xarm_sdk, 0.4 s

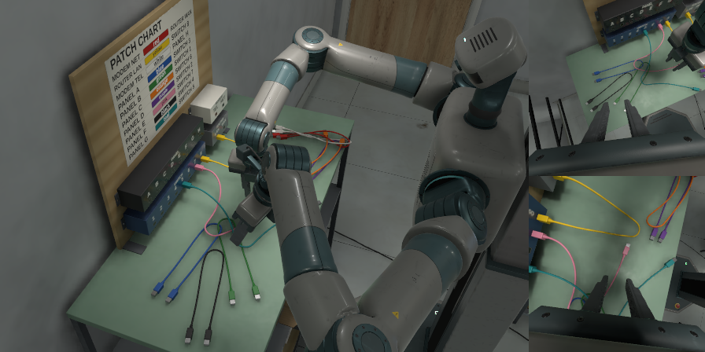R 551 42 83, 3 -23 -97, -99 -10 -1, 41. L 474 336 262, 36 -10 -93, -27 -96 0, 36. Base. Camera 211 977 1054, 24 -70 -67, -94 -34 2
right.set_servo_cartesian([550.6, 42.3, 83.4, -179.6, -13.4, -84.2])
right.set_gripper_position(273)
left.set_servo_cartesian([473.6, 335.5, 261.7, -180.0, -21.9, -15.6])
left.set_gripper_position(239)
base.move(0.0, 0.0, 0.0)

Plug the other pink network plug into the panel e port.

right.set_servo_cartesian([547.2, -29.3, 78.5, -179.7, -24.5, -97.4])
right.set_gripper_position(240)
left.set_servo_cartesian([473.8, 335.4, 261.7, -180.0, -21.9, -15.6])
base.move(0.1, 0.0, 0.0)
